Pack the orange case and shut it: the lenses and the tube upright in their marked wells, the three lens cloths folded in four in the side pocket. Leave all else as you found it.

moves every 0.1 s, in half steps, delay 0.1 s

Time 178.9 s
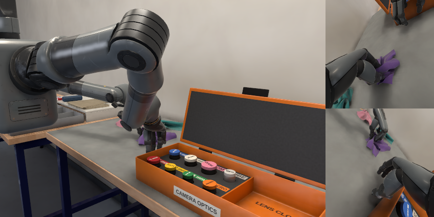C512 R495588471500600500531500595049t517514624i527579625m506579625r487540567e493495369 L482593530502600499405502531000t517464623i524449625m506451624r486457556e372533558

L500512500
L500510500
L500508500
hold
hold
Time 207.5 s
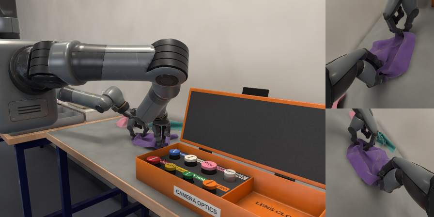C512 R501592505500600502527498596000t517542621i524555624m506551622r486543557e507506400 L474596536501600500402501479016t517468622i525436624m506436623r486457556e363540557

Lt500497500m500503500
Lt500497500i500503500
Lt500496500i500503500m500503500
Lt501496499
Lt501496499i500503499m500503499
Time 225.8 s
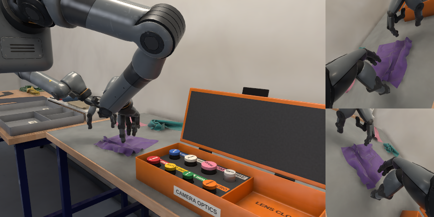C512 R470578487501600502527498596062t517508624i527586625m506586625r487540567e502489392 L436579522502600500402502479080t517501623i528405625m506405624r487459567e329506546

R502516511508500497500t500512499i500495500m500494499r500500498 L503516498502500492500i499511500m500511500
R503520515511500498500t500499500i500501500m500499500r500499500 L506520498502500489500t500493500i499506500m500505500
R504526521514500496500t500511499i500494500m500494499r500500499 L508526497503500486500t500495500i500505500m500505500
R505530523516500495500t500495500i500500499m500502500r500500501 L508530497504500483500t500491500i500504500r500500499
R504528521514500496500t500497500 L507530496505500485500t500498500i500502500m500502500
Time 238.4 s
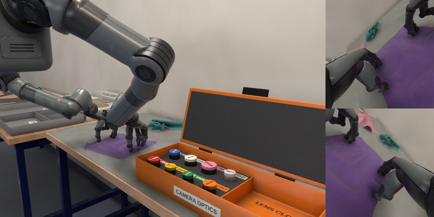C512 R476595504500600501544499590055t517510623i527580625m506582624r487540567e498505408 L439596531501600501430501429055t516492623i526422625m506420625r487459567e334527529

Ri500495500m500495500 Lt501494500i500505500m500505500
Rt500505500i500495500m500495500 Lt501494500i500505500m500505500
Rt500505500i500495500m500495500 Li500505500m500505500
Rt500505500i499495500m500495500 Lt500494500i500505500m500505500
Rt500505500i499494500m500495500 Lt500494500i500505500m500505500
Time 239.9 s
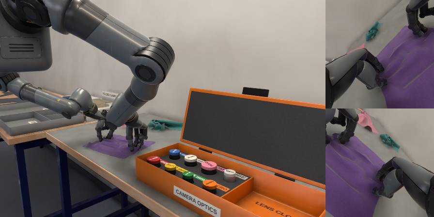C512 R476594504500600501544499590025t516518624i525561624m506560625r487540567e498505409 L439595531501600501430501429021t516481624i524445625m506442625r487459567e334527529

Ri500496500m500495500 Lt500491499i499506499m500507499
Ri500496500m500495500 Lt501491500i499506499m500507499
Ri500496500m500495500 Lt501492500m500507499
Ri500496500m500495500 Lt501492500m500505500
Ri500496500m500494500 Lt501490499
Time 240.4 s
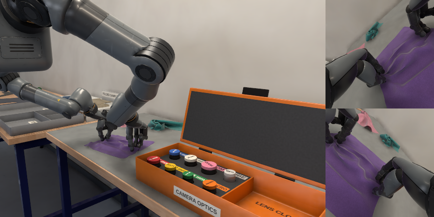C512 R476594504500600501544499590020t516518624i524555624m506552625r487540567e498505409 L439595531501600501430501429005t516474625i523453624m506450625r487459567e334527529

Ri500496501m500495500 Lt500489499
Ri500495500 Lt500490499m500502499
Ri500495499m500499499 Lt501491498i500501500m500503498r500500499
Rt501509499i500497499m500497498 Lt501487496i500503499m500505497r500500497
Rt501514498i500497498m500494497r500500497 Lt501485496i500504499m500506497
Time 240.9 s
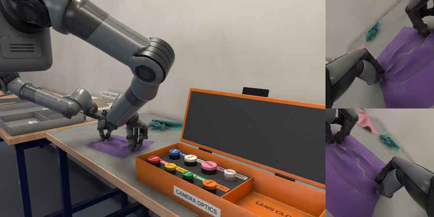C512 R476594505500600501544499590011t516521624i524548624m506548624r487540567e498505409 L439595531501600501430501429000t516469625i524452624m506451625r487459566e334527529

Rt501514498i500497499 Li500505498r500500497
Rt501512498r500500497 Lr500500497
Rt501509499i500498500r500500497 Lr500500497
Ri500497499r500500497 Lr500500497
Rt501508499r500500497 Lr500500497
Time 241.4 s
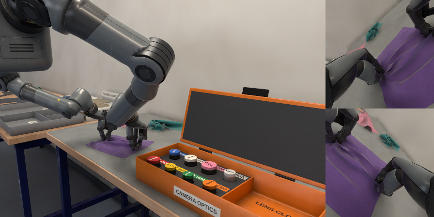C512 R476595504500600501544499590000t517530623i523546623m506544623r487540562e498505408 L439595531501600501430501429000t516468624i524452624m506452625r487459561e334527529

Rt501509498i500497498r500500497
Rt501511497i500496498m500497498 Lt502484495i499506497m500507496r500499497
R502500503t501515496i500494498m500495498r500501498 L501502502t502481494i499508497m500509495
R502496503m500495497r500501498 L501498502t502480494
R502490503 L501492502r500499499
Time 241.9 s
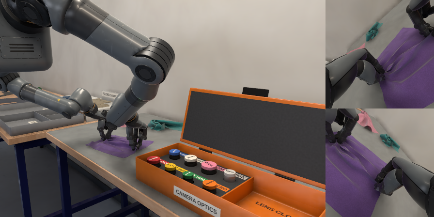C512 R476594505500600501544499590000t518532623i523547624m506544623r487541558e498505408 L439595531501600501430501429000t516467624i524452624m506452625r487458558e334527529

R502484499t501513496i499493497r500501499 L498486501i499509496
R501480497r500501499e508484502 L497480499r500499499
R499478498r500501499 L499478498
R500480500 L500480500e499494510
R501484502 L501484502e499494510
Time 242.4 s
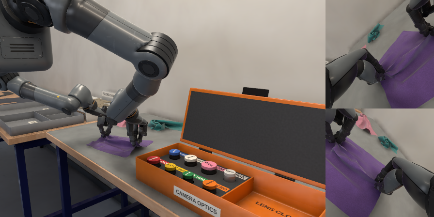C512 R476590504500600501544499590000t518533623i523547624m506544623r486542557e499502408 L439591531501600501430501429000t517467624i524452624m506452625r486457556e333526529

R501488502 L501488502e499496506
R500492500 L500492500e498498501
L500494500e500498500
hold
hold
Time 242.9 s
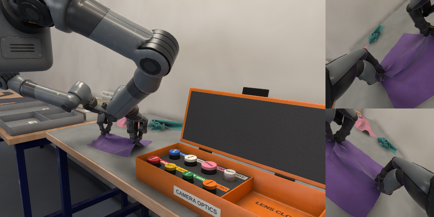C512 R476587504500600501544499590000t518533623i523547624m506544623r486542556e500501408 L439588532501600501430501429000t517467624i524452624m506452625r486457556e333525531

hold
R500494500 L500494500
R500486500 L501484502
R500478500500502500500 L501474502
R500472500 L502468503
R503466501 L502460503500502500500
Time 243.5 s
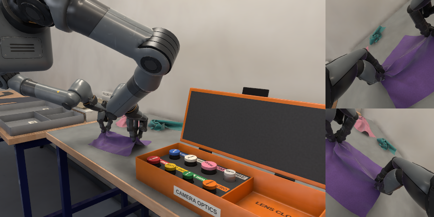C512 R476585504500600501544499590000t518533623i523547624m506544623r486542556e501500407 L439585532501600501430501429000t517467624i524452624m506452625r486457556e333525531

R504460502497502499500 L503452505
R504456502497504499500 L508450509500504500500e505484523
R508454505500504500500 L513452513500506500500
R513458509502504499500 L519458519502506499500
R515462512503506498500e508478505 L527464523502508496500
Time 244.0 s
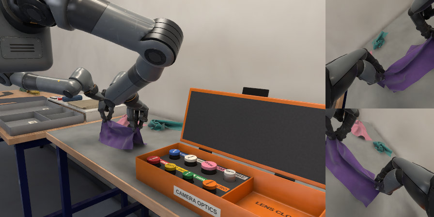C512 R477574505500600500546499589000t518533623i523547624m506544623r486542556e503494407 L441573534501600501428501431000t517467624i524451624m506452625r486457556e334521536

R519470514503508498500 L531474530504510495500
R522476519505510497500 L534484535504510495500
R524484523505510497500 L537488536504510495500
R527488523507510496500 L536492534504510495500
R530490524507512496500 L536492534505510492500
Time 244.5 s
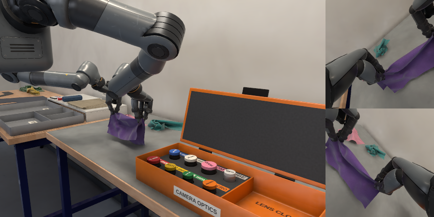C512 R483566510503600504553495585000t518533623i523547624m506544623r486542556e504491408 L449567542505600504422506437000t517467624i524451624m506452625r486457556e338519540

R528492525507512496500 L536492534505510492500
R524492523507510496500 L531494530504508495500e517490515
R519494519507508496500 L526494526504508495500e516490514
R517496515504508495500 L519496519504506495500e510494508
R511498510 L512498511
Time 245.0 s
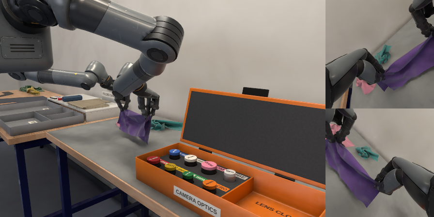C512 R490564516508599510561487578000t518533623i523547624m506544623r486542556e503493411 L459565551511599507417513445000t517467624i524451624m506452625r486457556e343517544

R505498504502502499500 L506498506502502499500
hold
hold
hold
R500500500
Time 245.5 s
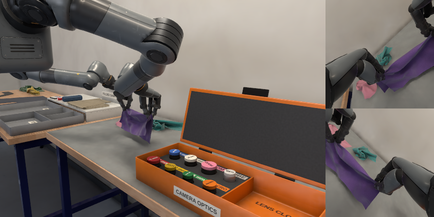C512 R491564517509599511562486577000t518533623i523547624m506544623r486542556e503494412 L460565552512599508417514446000t517467624i524451624m506452625r486457556e344516545

hold
hold
hold
hold
hold
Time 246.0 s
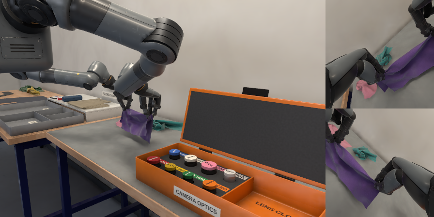C512 R491564517509599511562486577000t518533623i523547624m506544623r486542556e503494412 L460565552512599508417514446000t517467624i524451624m506452625r486457556e344516545

hold
hold
R505502504503500498500 L505502504502500496500
R510506508508500495500 L508506509505500492500
R514512510512500490500 L512512511507500486500
R519516514516500488500e493518500 L517514515511500481500
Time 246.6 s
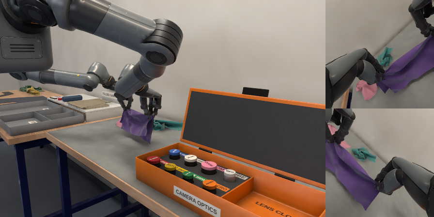C512 R492565518511599513562483577000t518533623i523547624m506544623r486542556e503495412 L461565553514599510417517446000t517467624i524451624m506452625r486457556e344517544

R522520519521500484500 L521518522514500477500
R523522521524500482500 L522524524517500475500
R509534506523500480500 L506534510517500475500
R492540491521500484500 L488540493515500479500
R476540477516500488500 L474542478509500485500
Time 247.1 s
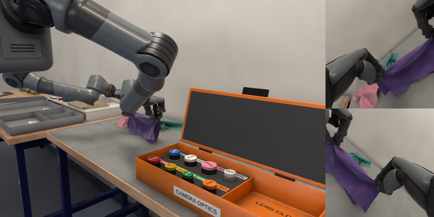C512 R498572523527591532557458571000t518533623i523547624m506544623r486542556e497506410 L466572558536591523424542451000t517467624i524451624m506452625r486457556e341528531

R467534471510500494500e484526486 L467538471508500490500e470526446
R463532469507500496500e487518487 L463534469506500494500e468516454
R465530468 L465530468502500496500e469512458
R465528468 L465528468e469508463
R464524466 L463522469e470504467
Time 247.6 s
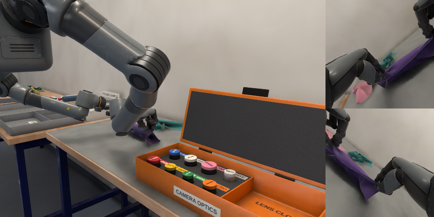C512 R490580516531587539555450567000t518533623i523547624m506544623r486542556e494511407 L459581551542587527427550453000t517466624i524451624m506452625r486457556e334532520

R463522464 L461522465e468500468
R461522465 L461522465e471500469
R461520465 L464520466e472498471
R461520465 L462520467e470496472
R463520464 L462520467e469494474
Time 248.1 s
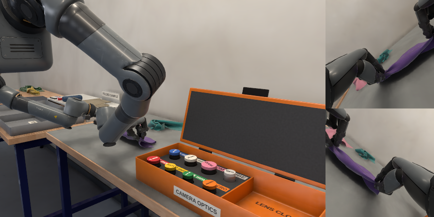C512 R479586506531587539555450567000t518533623i523547624m506544623r486542556e490515402 L448587541542587527427550453000t517466624i524451624m506452625r486457556e324532510

R462518467 L462520467e472492478
R467516471 L466518469e475490483
R473512477 L472514475e481492489
R481510481 L481510481e486494493
R487506487 L487508487
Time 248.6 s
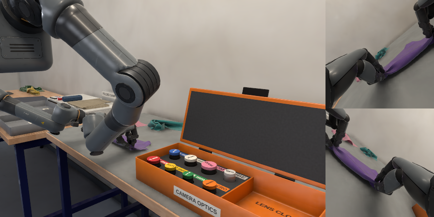C512 R470590498531587539555450567000t518533623i523547624m506544623r486542556e488518399 L439591533542587527427550453000t517466624i524451624m506452625r486457556e318530506

R493504493 L494502494
hold
L500500500
hold
hold
R496500498
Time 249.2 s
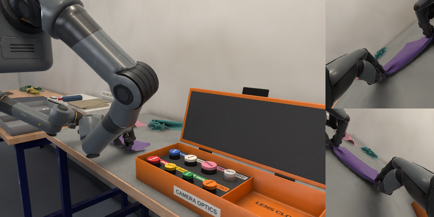C512 R469591497531587538555450567000t518533623i523547624m506544623r486542556e487519399 L438592532542587527427550453000t517466624i524451624m506452625r486457556e317530506

R494500494500502500500 L500500500500502500500
R490500492500504500500 L501500502
R487500491500504500500 L501500502500504500500
R482500487500506500500 L503502501500506500500
R481500486502508499500 L503502501500506500500
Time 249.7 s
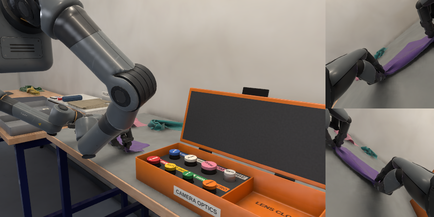C512 R466591494533587537557450566000t518533623i523547624m506544623r486542556e485520398 L438592532543587525426550455000t517466624i524451624m506452625r486457556e317530507

R484502486500506500500 L503500501500504500500
R488502489500506500500 L500500500500504500500
R489502490 L500502500500504500500
R491500494500502500500
R496500498
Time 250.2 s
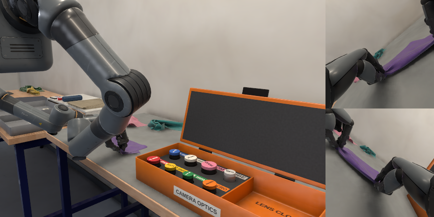C512 R463592491534587536560450563000t518533623i523547624m506544623r486542556e482523396 L438593532544587524424550458000t517466624i524451624m506452625r486457556e317529509

R499500498
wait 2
L500498500t502482494i499509497
R500498500t500505498i500502500m500506500r500500502 Lt501491496i500500499m500498498r500501502
R500496500t499491501i502522504m500523503r500498506 L500496500t500507499i502482502m500480501r500501505
R499496498t499482501i503529502m500535503r500499507 L499496498t500518500i503472502m500467502r500503507
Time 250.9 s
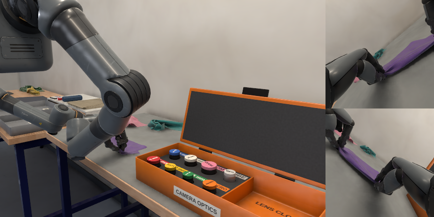C512 R463591491534587536560450563000t518534622i524549624m506547623r487542557e482523396 L438592532544587524424550458000t517466624i524451624m506451624r487458557e317529509

R499496498t499480501m500527501 L499496498t500522500i503471499m500474500r500502507
R499496498t500487500i501515498m500516499r500499505 L499496498t500515500i502482498m500485498r500501505
R500496500i501508498 Lr500500503
R500496500 L500496500m500498500
Rr500500501 Lr500500501
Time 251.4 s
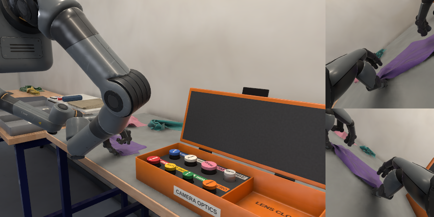C512 R463590491534587536560450563049t517514623i526579625m506580624r487540566e483523396 L438591532544587524424550458049t517486623i527421624m506421624r487460566e317529509

hold
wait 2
R498494497 L496494498
R493486493498500501500e506492498 L492488495499500503500
R491476489497498502500 L488480493
R488468489495498503500 L489474490498500504500
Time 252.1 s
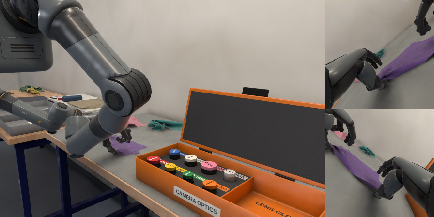C512 R462589490534587536560451563050t517513623i527580624m506580624r487540567e483522395 L437590532543587524424549457050t517486623i527420624m506420625r487460567e316528508

R490460488494496506500 L486464493497498507500
R496456491493494507500 L484458494495498508500
R514466507489494509500 L490462506494496509500
R532476524488492510500e530466507 L502470522493496512500
R543486534488492508500e532466513 L513480535493496512500
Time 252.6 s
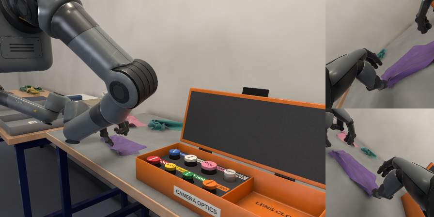C512 R462579489526592530560460569050t517513623i527580624m506580624r487540567e489514392 L434580531537591521422542454050t517486623i527420624m506420625r487460567e312523513

R547490536488494508500e529468515 L517486541493496512500
R546490535489494509500e526470514 L516488544493496512500
R545490533491494508500e524470515 L516486544493496512500
R542492535491494508500 L517488541493498512500
R543498537492492505500 L520492542493498512500
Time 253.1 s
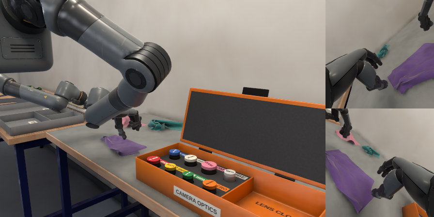C512 R474576498517596522558472577050t517513623i527580624m506580624r487540567e496506397 L438576542526595516419530449050t517486623i527420624m506420625r487460567e318520527

R542502540493492504500 L523498543495498510500
R539508539495494503500 L525504539495498508500
R530510535498496504500 L522510531496498505500e531496526
R523510528497496502500 L520510523
R517506522498496501500 L515508516499500503500
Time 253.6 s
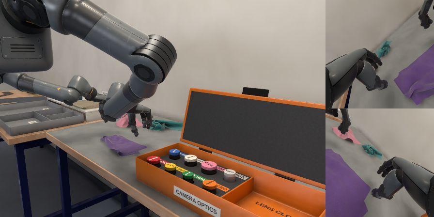C512 R483578508512598518554478581050t517513623i527580624m506580624r487540567e498504403 L443578552518598512418522447050t517486623i527420624m506420625r487460567e326518535

R511504514e504494514 L510506512
R507502507
hold
R500500500
R499500498
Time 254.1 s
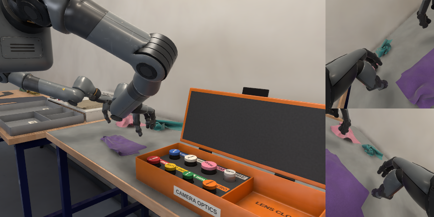C512 R486579511512598518553479582050t517513623i527580624m506580624r487540567e499503405 L445579554517598511418521447050t517486623i527420624m506420625r487460567e328519536

L500500500
hold
R500502500 L502502499
R501504502498498501500 L503504498
R500508504 L506508498
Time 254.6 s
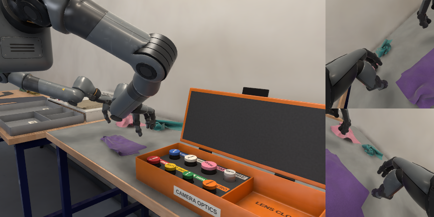C512 R485579511512598518553479582050t517513623i527580624m506580624r487540567e499503405 L445579554518598511418521447050t517486623i527420624m506420625r487460567e329519536

R502512506 L508512497500498500500
R502516506 L509516496
R503518508502498499500 L511520495500496500500
R501520509 L514522496
R502520511500498500500 L514522496500496500500
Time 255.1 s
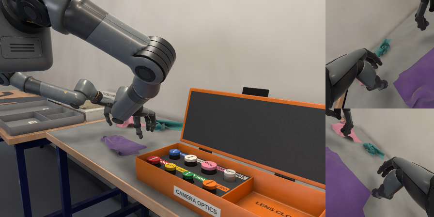C512 R486583513511598518552479583050t517513623i527580624m506580624r487540567e497506407 L448583553517598512419521445050t517486623i527420624m506420625r487460567e332523533

R504520509500498500500 L515522497
R503520508500498500500 L514522496500498500500
R500522507500498500500 L514524496500498500500
R502522506500498500500 L509524496500498500500
R499520503 L506522498499498498500
